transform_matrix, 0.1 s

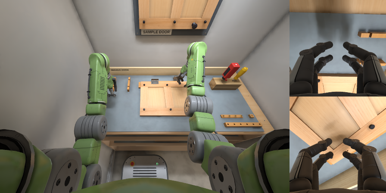R 617 -283 106, -3 -3 -100, 66 75 -4, 24, tips 19 -20 147, 18 20 147, -18 20 147, -18 -20 147. L 534 218 103, 0 0 -100, 100 0 0, 22, tips 19 19 146, 18 -19 147, -18 -20 147, -18 20 146. Base. Head 0 56. Camera 105 0 693, 56 0 -83, 0 -100 0
right matrix: -0.752 0.658 -0.026 0.617 0.659 0.752 -0.029 -0.283 0.001 -0.039 -0.999 0.106; gripper: 0.024; thumb: 0.019 -0.020 0.147; index: 0.018 0.020 0.147; middle: -0.018 0.020 0.147; ring: -0.018 -0.020 0.147
left matrix: 0.004 1.000 0.001 0.534 1.000 -0.004 -0.001 0.218 -0.001 0.001 -1.000 0.103; gripper: 0.022; thumb: 0.019 0.019 0.146; index: 0.018 -0.019 0.147; middle: -0.018 -0.020 0.147; ring: -0.018 0.020 0.146
base: 0.000 0.000 0.000
head: -0.002 0.978

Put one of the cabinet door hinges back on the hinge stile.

right matrix: -0.791 0.611 -0.025 0.619 0.612 0.790 -0.030 -0.283 0.002 -0.039 -0.999 0.106; thumb: 0.019 -0.021 0.147; middle: -0.018 0.019 0.147; ring: -0.018 -0.019 0.147
left matrix: 0.004 1.000 0.001 0.535 1.000 -0.004 -0.001 0.218 -0.001 0.001 -1.000 0.103; gripper: 0.023; thumb: 0.019 0.019 0.147
